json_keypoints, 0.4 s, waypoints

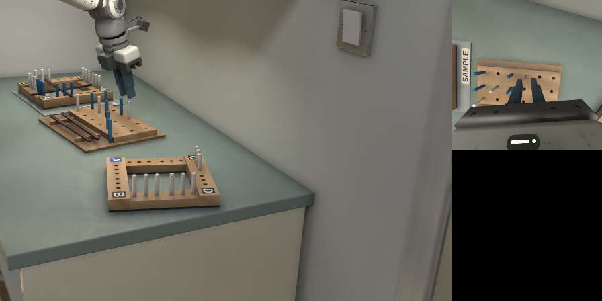R 704 353 897, 25 6 -97, 26 -97 1, 18. Base. Camera 107 -962 1303, 53 77 -36, 83 -55 5
{"arm": {"points": [674.2, 346.2, 1012.5, 699.4, 371.5, 896.3, 709.2, 335.0, 896.7]}, "base": [0.0, 0.0, 0.000]}

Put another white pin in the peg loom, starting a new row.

{"arm": {"points": [675.7, 349.8, 1008.7, 701.3, 375.6, 892.8, 711.2, 339.1, 893.0]}, "base": [0.1, 0.0, 0.000]}
